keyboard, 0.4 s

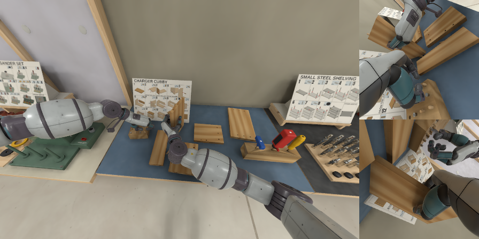R -18 515 522, 43 -1 90, -90 1 43, 11, tips 23 40 153, 31 71 154, 8 72 153. L -222 594 491, -3 96 26, -99 0 -12, 5, tips 24 -40 133, 27 -77 135, 8 -54 93. Base. Head 5 46. Camera 1436, 0 72 70, 100 0 0

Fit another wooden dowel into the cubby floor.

R> x11 L> a1 f16 x1
